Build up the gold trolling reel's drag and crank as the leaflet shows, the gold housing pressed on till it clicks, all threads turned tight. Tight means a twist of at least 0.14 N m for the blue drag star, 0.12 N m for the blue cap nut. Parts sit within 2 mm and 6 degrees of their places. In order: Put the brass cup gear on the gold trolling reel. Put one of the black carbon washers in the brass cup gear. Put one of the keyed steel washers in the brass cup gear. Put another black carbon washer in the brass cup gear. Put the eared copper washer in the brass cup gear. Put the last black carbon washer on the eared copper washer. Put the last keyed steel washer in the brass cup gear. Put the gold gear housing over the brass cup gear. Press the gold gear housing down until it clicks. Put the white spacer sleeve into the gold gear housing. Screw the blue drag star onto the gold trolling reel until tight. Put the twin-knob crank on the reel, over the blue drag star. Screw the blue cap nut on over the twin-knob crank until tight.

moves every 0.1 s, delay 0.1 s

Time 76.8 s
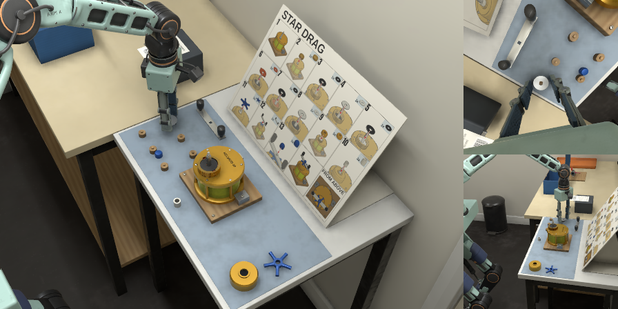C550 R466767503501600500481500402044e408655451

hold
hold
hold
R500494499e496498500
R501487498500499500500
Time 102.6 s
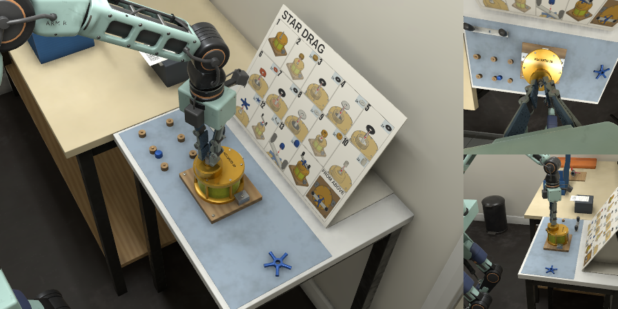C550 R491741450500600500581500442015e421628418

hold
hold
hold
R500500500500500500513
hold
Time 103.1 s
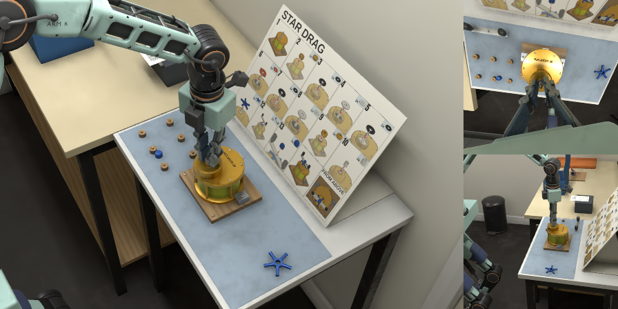C550 R491742450500600500581500442015e421628418

hold
hold
hold
hold
R500493500
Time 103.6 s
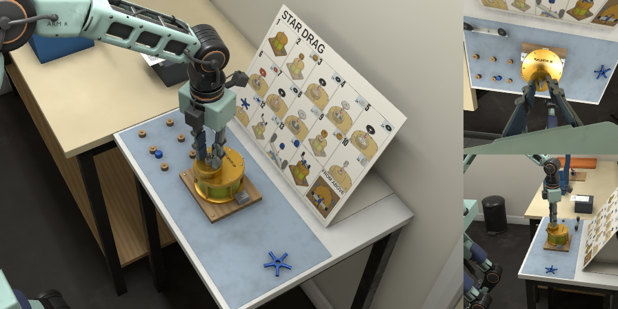C550 R491742450500600500581500442028e421628418

R501486499500498500500
R504476494500492500500
R510473488500486500500
R520482476500479500500
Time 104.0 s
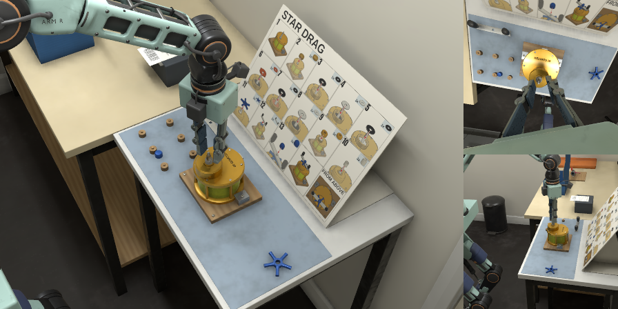C550 R493734449500600500586500448028e420626416

R528499465500472500535
R533515460500466500500
R535525458500461500500
R534531457499457500500
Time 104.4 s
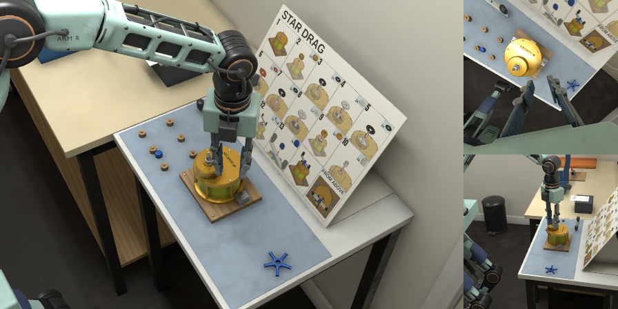C550 R504735434500600500599500490041e427627409

R534534458500456500500e534519484
R532535460500458499500
R531536462500461499500
R528534467500468499500
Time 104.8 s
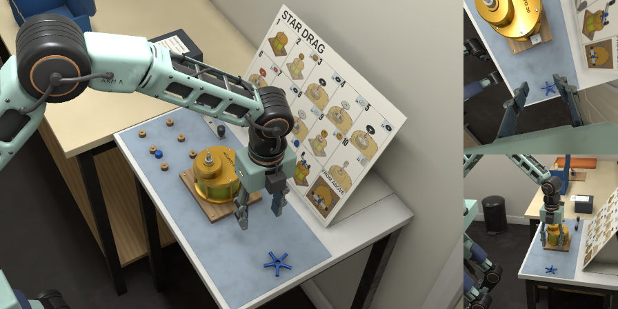C550 R519750416499600500587501550063e443635402

R523531472500476499500
R514524482500485499500
R506515492500493499500
R503507497500497499500
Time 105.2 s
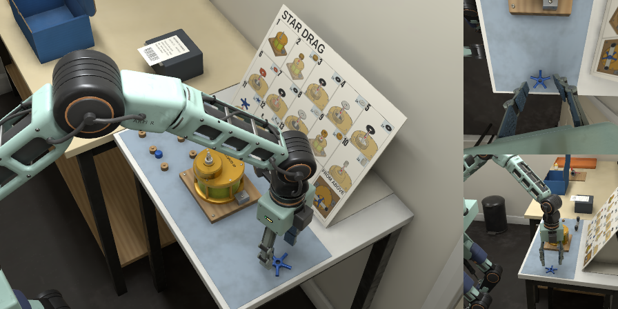C550 R527762406499600500567501574063e454644395

hold
R500500500
hold
hold
R500502500
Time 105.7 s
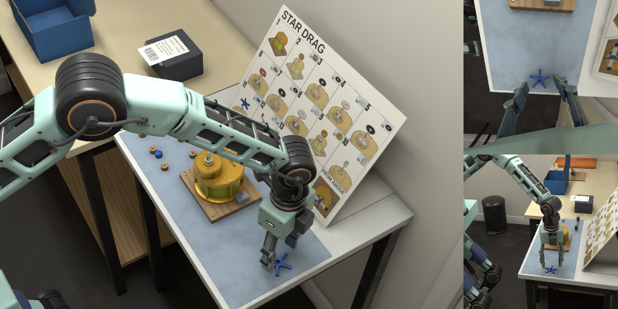C550 R527763406500600500566500575063e455645394

R500505500
R499510500
R499512500
R500511500
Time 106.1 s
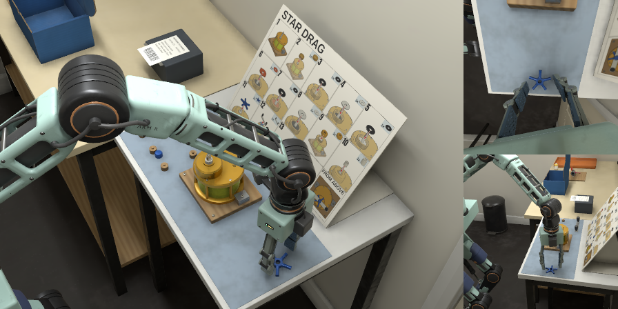C550 R527766406499600500566501575063e455646394

R500508500
hold
hold
R500500500500500500481
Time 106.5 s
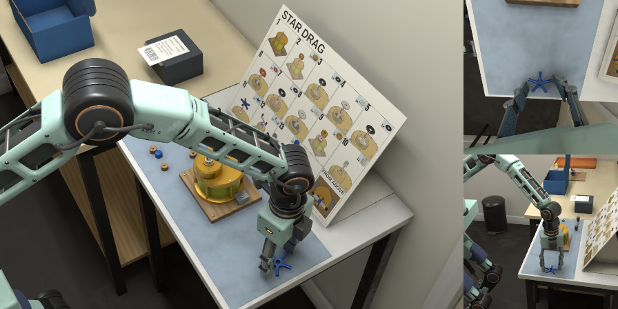C550 R527769406499600500566501575063e456648395

hold
hold
hold
hold
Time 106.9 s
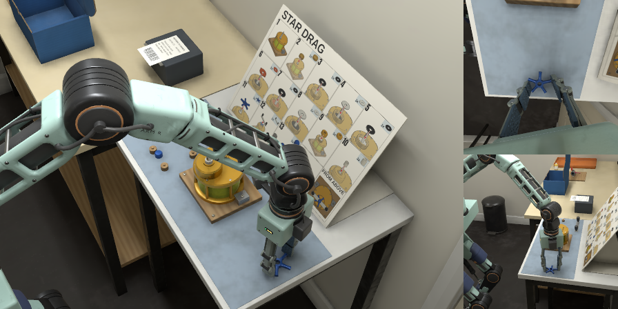C550 R527769406499600500566501575050e456648395

hold
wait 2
R500494500
R500486501500499500500
R497473504500494500500
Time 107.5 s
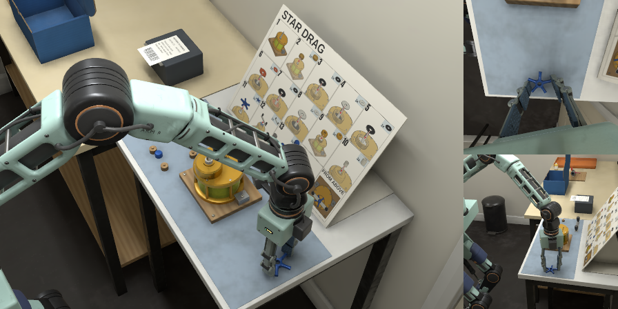C550 R527768406499600500566501575050e456647395

R492464509500487500500
R485458518500479500500
R477458528500472501500e475474504
R471463534499467501500
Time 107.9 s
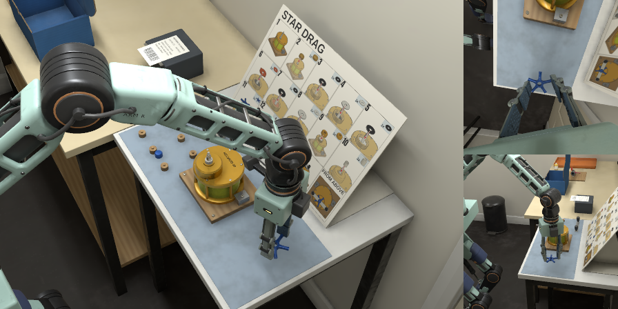C550 R524754410500600500550500586050e449639393

R468467540500464501500
R467472540500464501500
R466475542500462501500
R465479543500464500500
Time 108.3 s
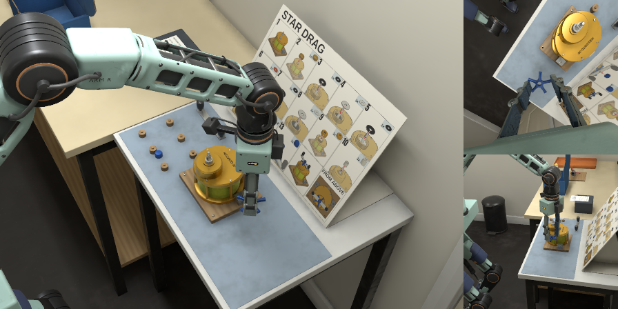C550 R510739426500600499501501600050e439629395

R465482543500467500500
R468485540500474501500
R473491533500481501500
R482499523501488501500
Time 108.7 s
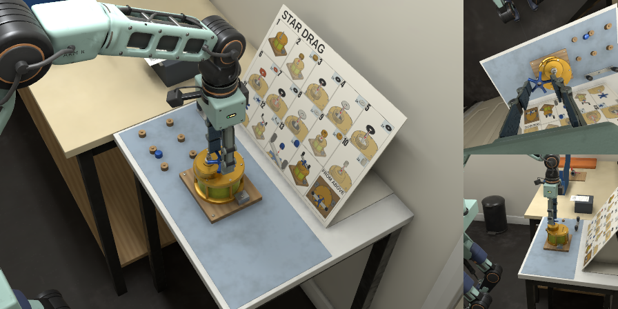C550 R496731444500600499454501589050e431625398

R490504512501494500500
R496504505
hold
hold
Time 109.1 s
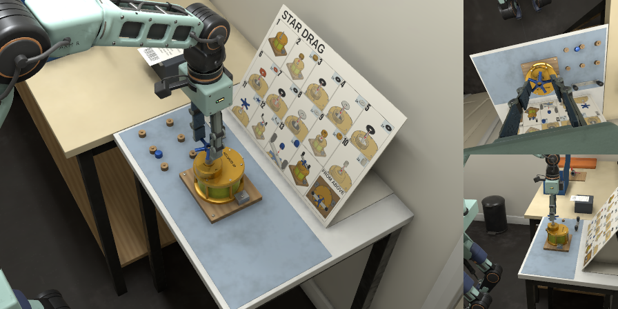C550 R491731451500600499444501583050e430624399

hold
R500503500
R500508500e506503498
R501512499e509505496
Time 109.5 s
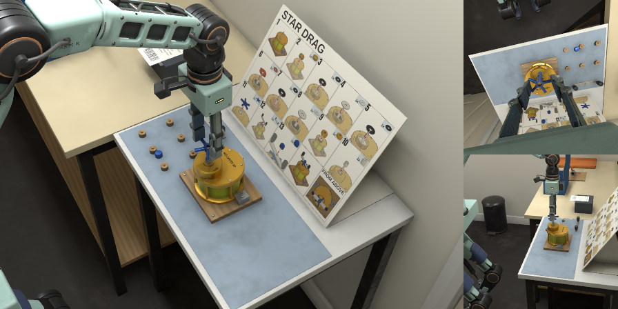C550 R490732451500600499444501583050e430624399

R501514499e511506495
R500512500e509505496
R500509500500500500500e507504497
R500505500
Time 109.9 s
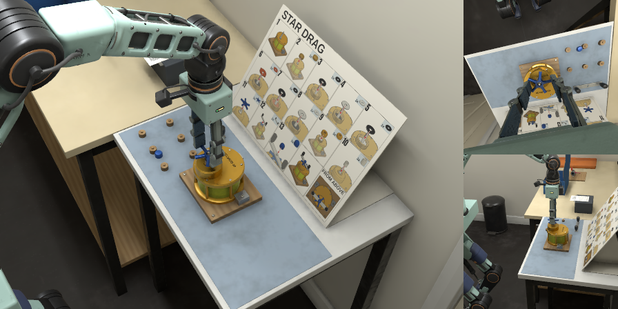C550 R490737451500600499444501583050e434627398

hold
hold
R501501500500514500500
R501501501500530500500
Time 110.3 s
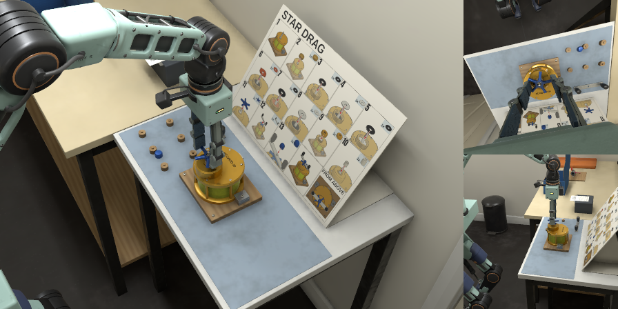C550 R490738451500600499446501584050e435627397

R501501501500544500500
R502501501500553500500
R502501501500557500500
R502501500500559500500
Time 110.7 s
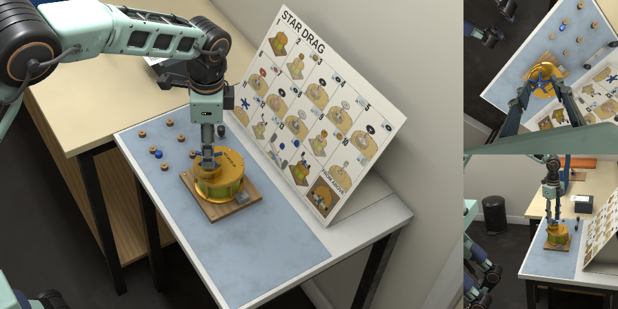C550 R491738451499600499510501599050e433627401

R502501500500559500500
R502501500500559500500
R502501499500559500500
R502501499500559500500
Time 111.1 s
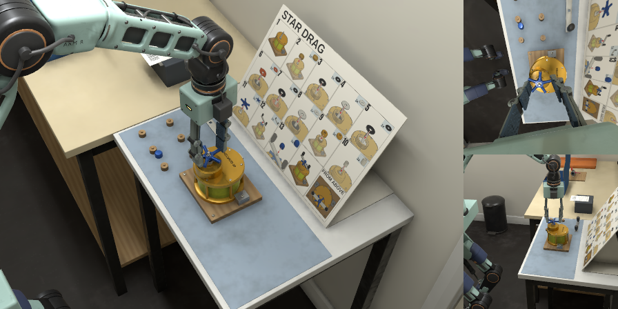C550 R492738451499600500582501557050e430627405

R501501499500559500500
R501501499500559500500
R501501499500559500500e490500514
R500501499500558500500
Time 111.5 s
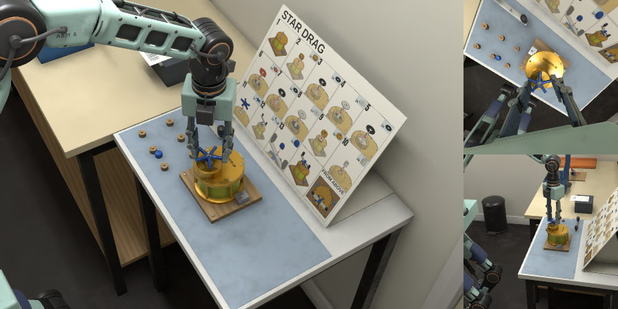C550 R492738450500600500596500473050e427626409

R500501499500557500500
R500501499500558500500
R499500499500558500500
R499500499500558500500
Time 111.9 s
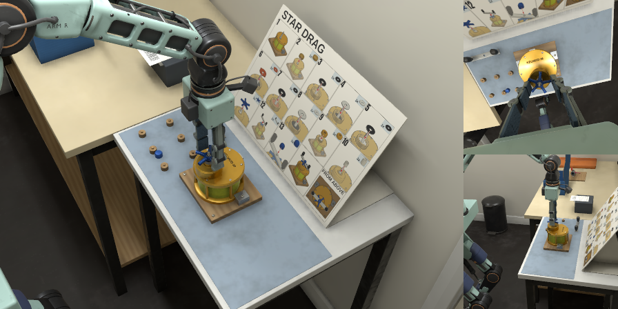C550 R492738450500600500542500409050e423627414

R499500500500557500500
R499500500500558500500
R499500500500558500500
R499500501500558500500e490506517
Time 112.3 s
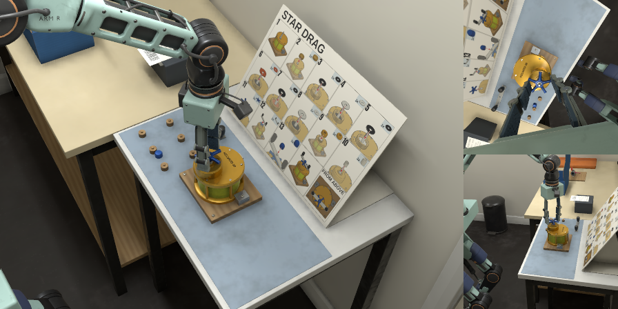C550 R491738449501600500459500409050e419627419

R499500501500558500500
R499500501500558500500
R500500501500558500500
R500500502500558500500
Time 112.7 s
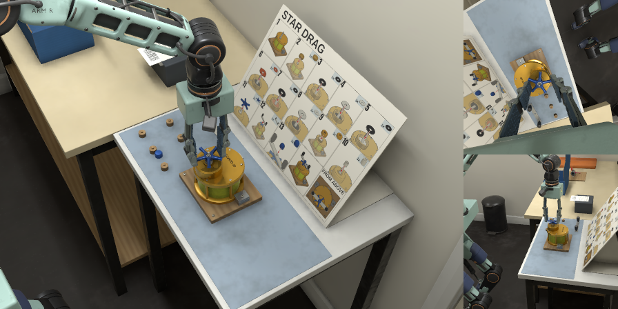C550 R490738450500600499404500472050e414630426

R500500502500558500500
R501500502500557500500
R501500501500551500500
R501500501500544500500e494512515
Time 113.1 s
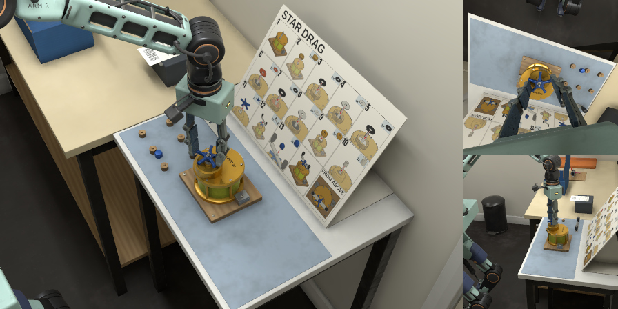C550 R490738451500600499416500554050e411634432

R501500501500530500500
R501500500500517500526
R500500500500508500500
hold
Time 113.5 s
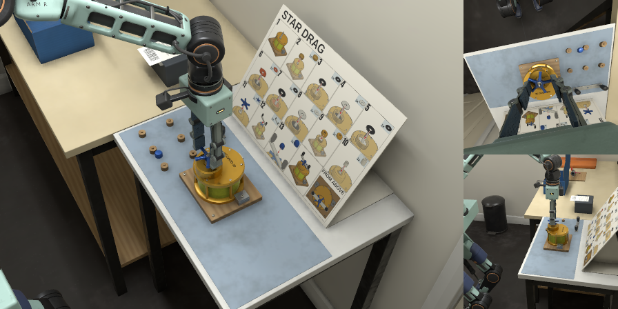C550 R491738451500600499443501582053e409637437

hold
hold
hold
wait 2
R500500500500485500500
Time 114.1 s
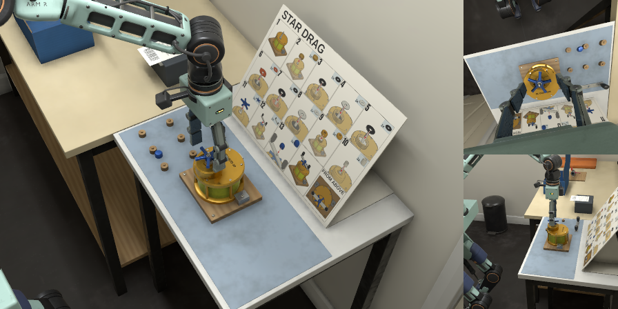C550 R490738451500600499444501583076e409637437

R500500499500469500500
R500500498500456500500
R499500498500448500500
R500500498500444500500
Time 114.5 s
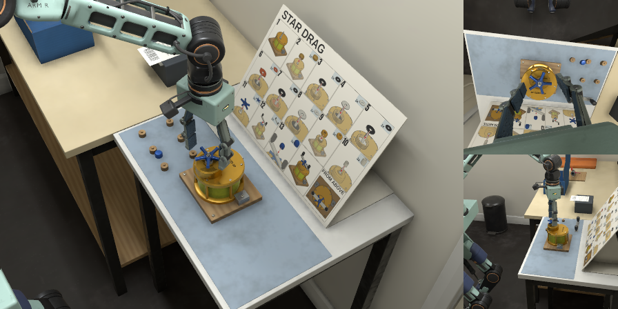C550 R490738450500600499416501554076e411635434

R500500498500442500500
R501499499500443500500
R501499499500443500500
R502500499500443500500
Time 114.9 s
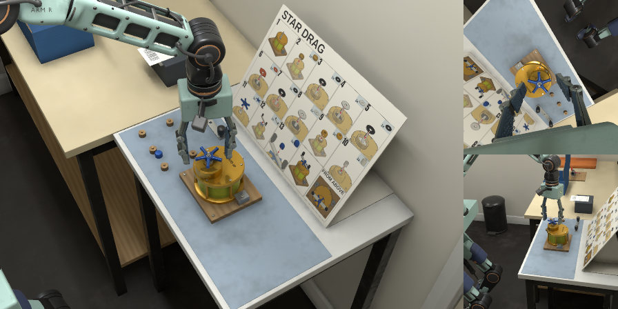C550 R490738450501600499404500472076e414630426

R502500499500442500500
R502500499500443500500
R501500500500443500500e508497489
R502500500500442500500
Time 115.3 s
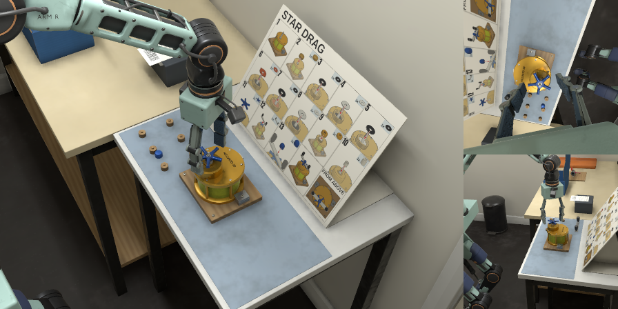C550 R491738449501600500458500409076e418628420

R502500501500443500500
R502500501500443500500
R501500501500442500500
R501500501500442500500
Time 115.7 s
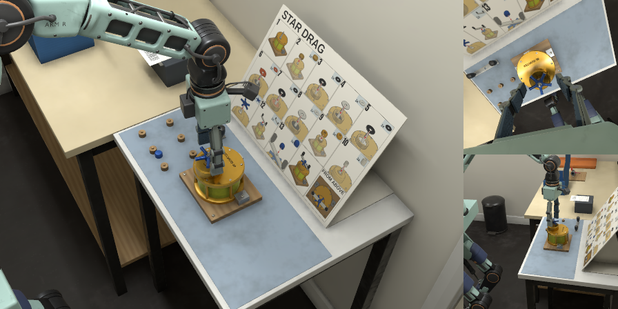C550 R492738450501600500542500409076e422627415

R501500502500443500500
R500500502500443500500
R499500502500442500500
R499500502500443500500
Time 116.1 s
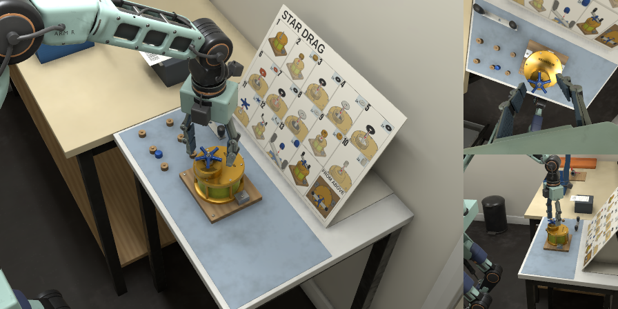C550 R492738450500600500596500474076e426626410

R499500502500442500500e507501493
R499500501500442500500
R498500501500442500500
R499500500500442500500
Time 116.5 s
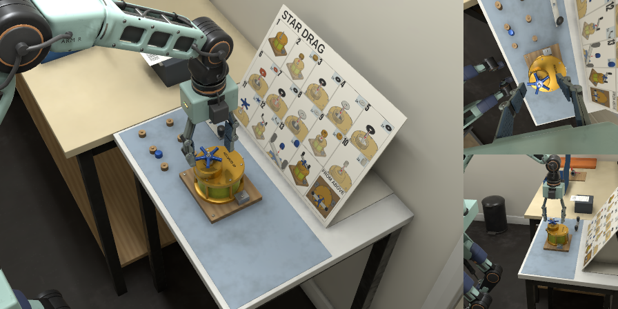C550 R492738451500600500583500556076e429627406

R498501500500442500500
R498500500500443500500
R498500499500443500500
R499500499500448500500
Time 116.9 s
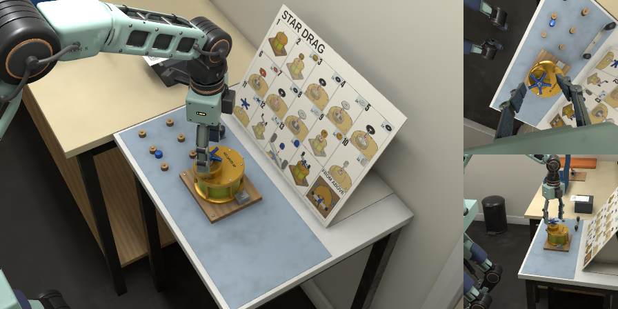C550 R491738451499600499511501599076e433627401

R499500499500456500500
R499500500500470500500
R499500500500483500468
R500500500500493500500
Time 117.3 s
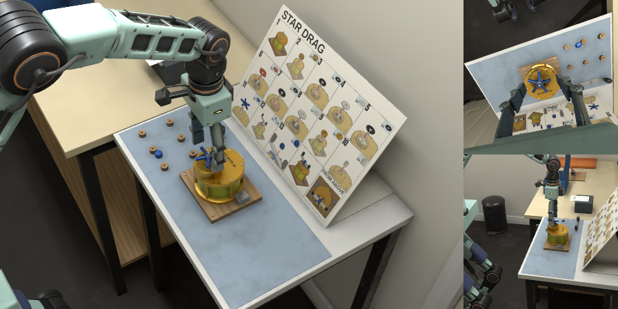C550 R491738451500600499449501586076e435627397

hold
hold
hold
hold
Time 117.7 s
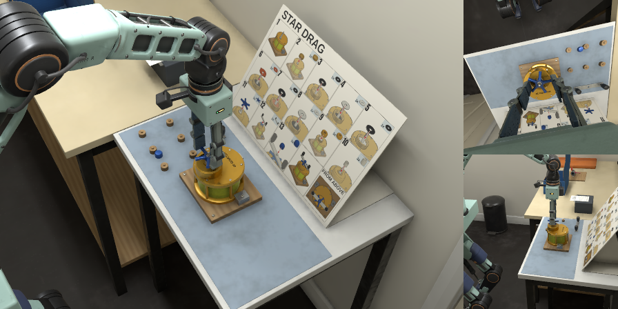C550 R491738451500600499443501582051e435627397

hold
hold
R500500500500514500500
R501500501500530500500
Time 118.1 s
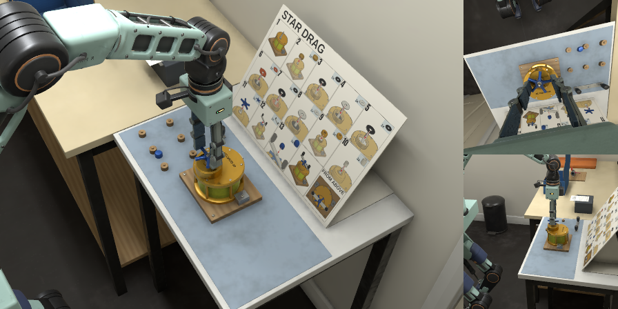C550 R491738451500600499446501584050e435627397

R501500501500544500500
R501500501500553500500
R502500500500557500500e491498513
R502500500500558500500
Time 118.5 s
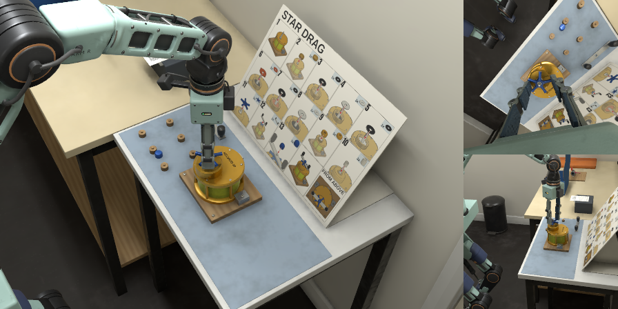C550 R491738451499600499512501599050e433627400

R502500500500558500500
R502500500500557500500
R501500500500558500500
R501500500500557500500
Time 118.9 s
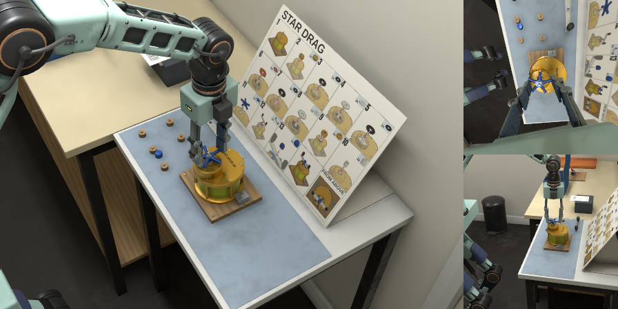C550 R492738451499600500583501556050e430627405

R501500499500558500500
R501500499500557500500
R501500499500558500500
R501500499500557500500
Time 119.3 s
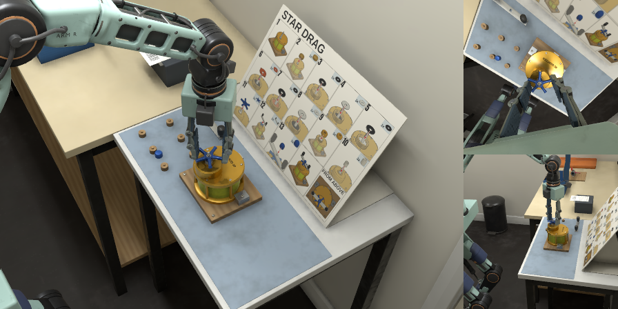C550 R492738450500600500596500473050e427626409

R500500499500558500500e490501514
R500500499500557500500
R500500500500558500500
R500500500500558500500
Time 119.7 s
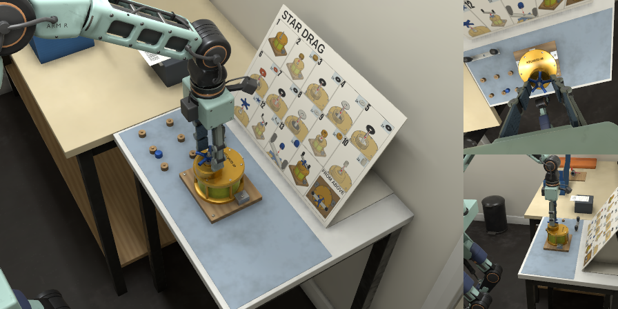C550 R492738449500600500542500409050e422627414

R500500500500557500500
R500500500500558500500
R500500500500558500500
R500500501500557500500
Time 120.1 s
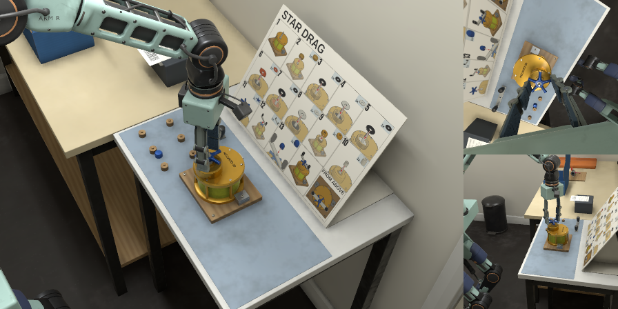C550 R491738449501600500459500409050e419628420

R500500501500558500500
R500500501500557500500e490508517
R500500501500557500500
R500500501500557500500
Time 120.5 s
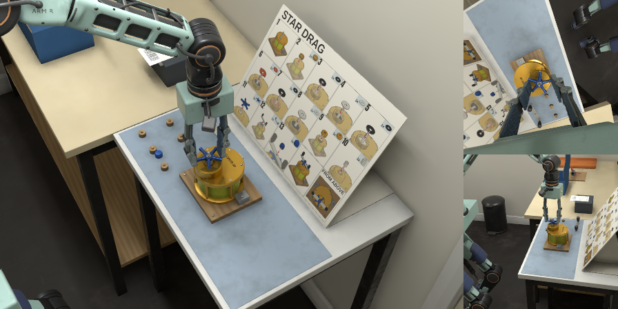C550 R490738450500600499404500473050e414630426

R500500501500557500500
R501500501500558500500
R501500501500551500500
R501500501500545500500
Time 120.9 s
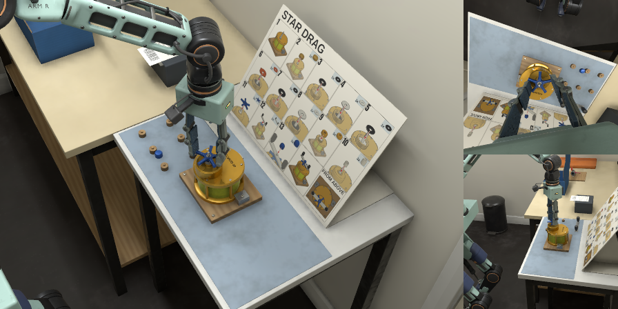C550 R490738451500600499416501554050e411634433

R501500500500531500500
R500500500500518500526
R500500500500508500500
hold
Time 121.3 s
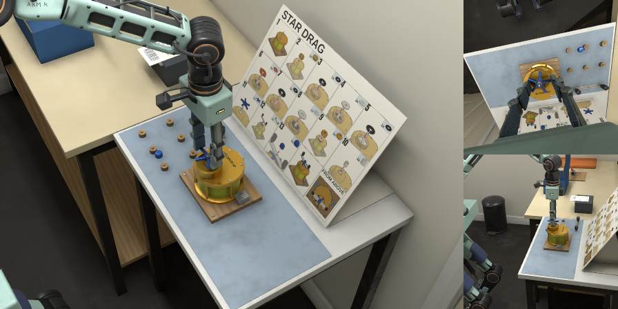C550 R491738451500600499444501583054e409637436

hold
hold
hold
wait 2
R500500499500485500500
